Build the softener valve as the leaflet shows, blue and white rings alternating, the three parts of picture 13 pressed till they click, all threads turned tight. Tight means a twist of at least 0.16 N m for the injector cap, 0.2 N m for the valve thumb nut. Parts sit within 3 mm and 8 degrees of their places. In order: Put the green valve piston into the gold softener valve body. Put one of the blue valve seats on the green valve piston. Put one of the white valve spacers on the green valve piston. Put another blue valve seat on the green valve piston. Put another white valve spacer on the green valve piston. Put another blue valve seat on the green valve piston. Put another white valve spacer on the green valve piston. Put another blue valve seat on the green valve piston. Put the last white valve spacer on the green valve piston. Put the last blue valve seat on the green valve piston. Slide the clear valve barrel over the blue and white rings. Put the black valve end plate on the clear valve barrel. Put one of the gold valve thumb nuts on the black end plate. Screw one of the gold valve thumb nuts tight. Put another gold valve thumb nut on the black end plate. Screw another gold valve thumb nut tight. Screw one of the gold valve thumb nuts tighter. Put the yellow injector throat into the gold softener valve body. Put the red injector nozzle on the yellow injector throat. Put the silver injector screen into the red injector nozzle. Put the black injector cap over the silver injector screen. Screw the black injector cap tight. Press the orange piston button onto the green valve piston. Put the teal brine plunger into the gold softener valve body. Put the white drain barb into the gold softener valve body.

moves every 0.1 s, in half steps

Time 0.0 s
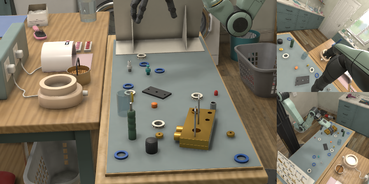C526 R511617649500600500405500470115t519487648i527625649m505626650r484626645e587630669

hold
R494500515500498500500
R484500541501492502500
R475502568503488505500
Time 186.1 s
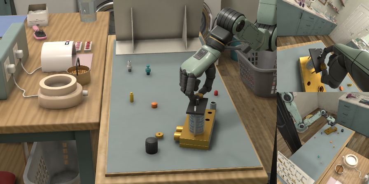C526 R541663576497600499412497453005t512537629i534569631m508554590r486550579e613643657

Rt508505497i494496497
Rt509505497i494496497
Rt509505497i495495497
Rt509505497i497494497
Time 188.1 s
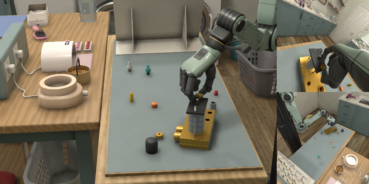C526 R541663576497600499412497453006t512537629i532570631m508554590r486550579e613643657

Rt509505497i495496497
Rt509505497i495496497
Rt508505497i496494497
Rt507505497
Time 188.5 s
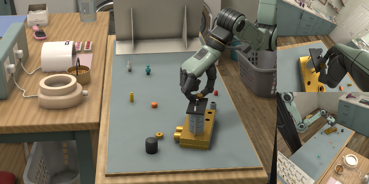C526 R541663576497600499412497453009t520536629i525574631m508554590r486550579e613643657

Rt503498499i498500499
Rt502497499i499502499
Rt501496499i500504499
Rt500498500i502504500
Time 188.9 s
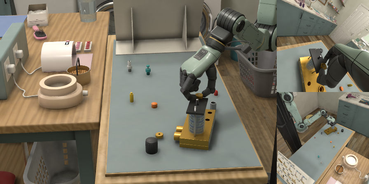C526 R541663575497600499412497453014t522532629i524577630m508554590r486550579e613643657

Rt495499500i506502500
Rt490501500i510498500
Rt487503500i511495500
Rt491504500i507495500
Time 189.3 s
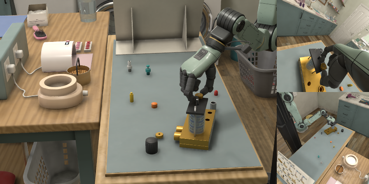C526 R541663576497600500412497453012t510533629i536575630m508554590r486550579e613643657

Rt498506499i501494499
Rt504508498i496492498
Rt506509498i495491497
Rt506507499i496494498
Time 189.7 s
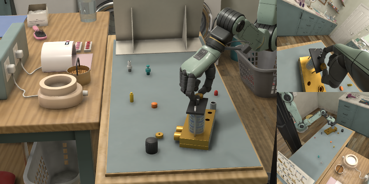C526 R541663576497600500412498453004t510538628i535569630m508554590r486550579e613643657

Rt506505499
Rt507505498i496496498
Rt508504498i496496498
Rt509505497i495496497
